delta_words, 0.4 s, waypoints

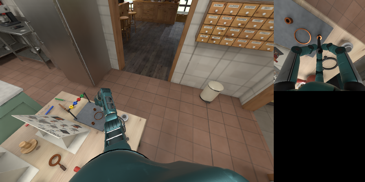R -275 745 458, 2 100 0, 94 -1 -34, 14, tips 0 -15 151, 13 8 152, -13 7 152. Base. Head -26 49. Camera 1679, 0 75 66, 100 0 0

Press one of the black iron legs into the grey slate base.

R down 9 away 1 tipaway 0 close 14t500515492i483488489m517489489 B500500499 E501500
